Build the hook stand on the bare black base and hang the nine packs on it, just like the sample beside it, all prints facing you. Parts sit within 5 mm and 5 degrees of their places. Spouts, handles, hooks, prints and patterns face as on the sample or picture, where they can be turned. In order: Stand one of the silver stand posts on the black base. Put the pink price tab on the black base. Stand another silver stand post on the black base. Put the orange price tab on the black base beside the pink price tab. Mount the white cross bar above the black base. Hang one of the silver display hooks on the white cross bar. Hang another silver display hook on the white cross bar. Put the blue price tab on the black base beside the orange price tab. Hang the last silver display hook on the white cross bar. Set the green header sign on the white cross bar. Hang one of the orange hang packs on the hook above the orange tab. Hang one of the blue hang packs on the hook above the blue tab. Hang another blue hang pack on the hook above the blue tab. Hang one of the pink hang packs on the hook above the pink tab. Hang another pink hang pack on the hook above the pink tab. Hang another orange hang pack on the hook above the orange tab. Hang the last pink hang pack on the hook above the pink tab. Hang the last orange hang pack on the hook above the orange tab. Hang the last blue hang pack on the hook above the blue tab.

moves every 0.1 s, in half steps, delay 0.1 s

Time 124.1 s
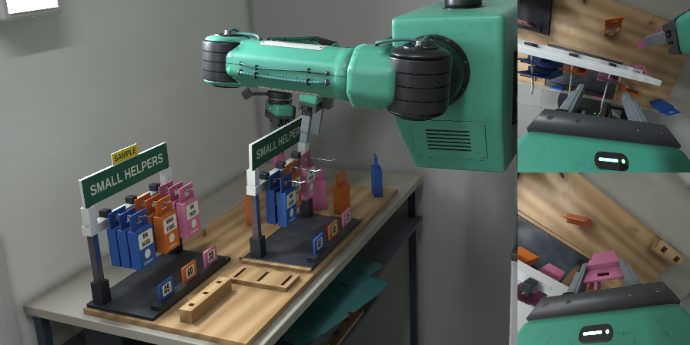C517 R503631728487599498475498597055e600579758 L523614688482598510541498591072e480550606

R594460469499528497500 L446446449497490492500
R595472460501528498500e565480511 L436456451497488492500e471482435
R597486452501526498500 L427470451497488492500
R595498447498526499500 L424480454499488493500
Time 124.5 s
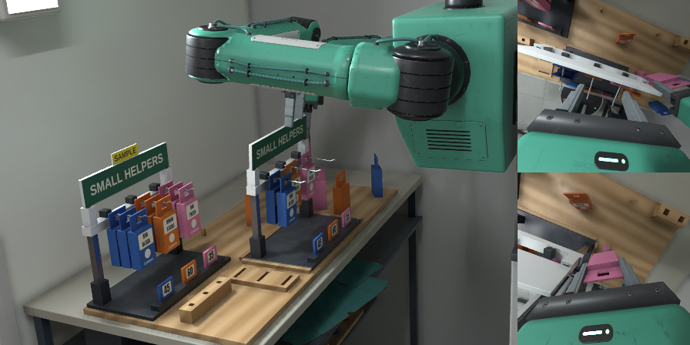C517 R523622722486599501495498600055e616574761 L512603678487599507534498594072e473545593

R590512443498526499500 L422494453498488495500
R586520437500526500500 L423506456498488495500
R573528427500526500500 L426524453496490494500
R554534419500526500500 L433536447497490492500e484524441
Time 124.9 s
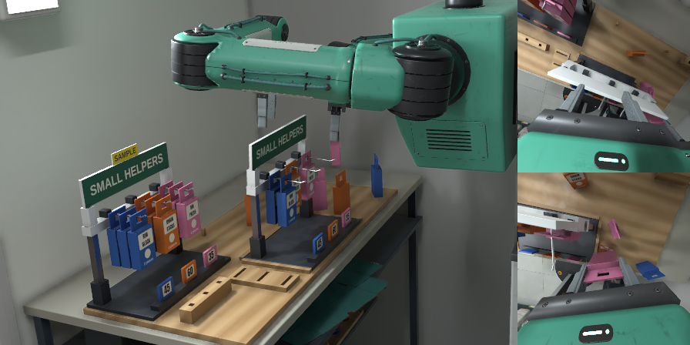C517 R545625709486599504517499599055e628575761 L493602668492600504524498597072e467548575

R524540413498526499500 L441546444499488493500
R497540410500526500500e412548488 L449552446498488495500
R473538416500524500500e393552480 L457552447496490494500
R462534427500522500500e396554473 L466548453498492495500
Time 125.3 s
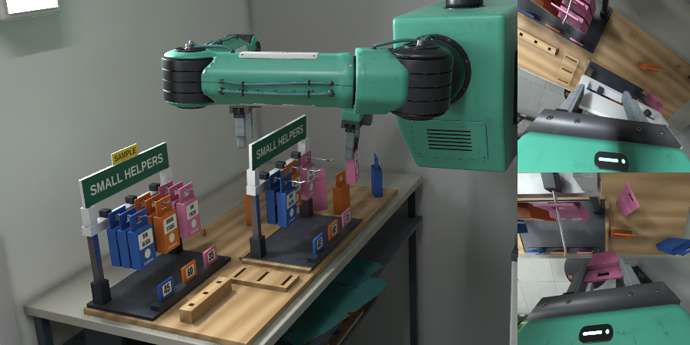C517 R548633691486599506535499593055e612585759 L481612656497600501516499599072e464554562

R465526446499518502500e421540475 L475538463499492497500
R473514462499512502500e444526478 L485526474498494499500
R488506482499506502500 L496512485
hold
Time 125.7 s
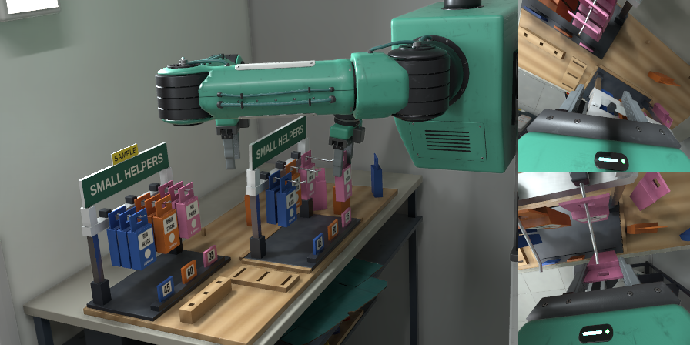C517 R540638681486599507546500589055e600591754 L475620649500600500511500599072e464558557

R503498499 L503498499500500500500
hold
hold
hold
